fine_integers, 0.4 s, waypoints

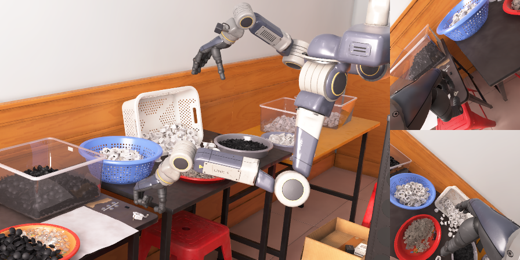R 577 25 364, 0 0 -100, 100 0 0, 96, tips 15 -12 123, 21 106 124, 4 106 125, -13 107 122, -28 104 102. L 470 433 17, 2 0 -100, -100 -1 -2, 12, tips 18 -28 106, 18 -66 107, 6 -43 74, -10 -40 66, -21 -39 60. Camera -501 1616 717, 55 -79 -28, -81 -59 7
57747,2495,36418,-22212,-22216,45,9600,1492,-1201,12307,2112,10563,12425,394,10632,12533,-1256,10667,12163,-2816,10435,10223,47033,43285,1748,-22170,22056,-205,1172,1782,-2790,10623,1756,-6590,10734,625,-4333,7432,-984,-4026,6619,-2072,-3885,5982

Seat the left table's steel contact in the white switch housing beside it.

57747,2479,36419,-22210,-22221,23,9600,1492,-1200,12307,2112,10562,12425,393,10631,12533,-1256,10666,12164,-2816,10434,10224,47434,43803,852,-22167,22045,-205,1219,1786,-2781,10625,1713,-6572,10770,645,-4348,7416,-995,-4031,6638,-2110,-3881,5979
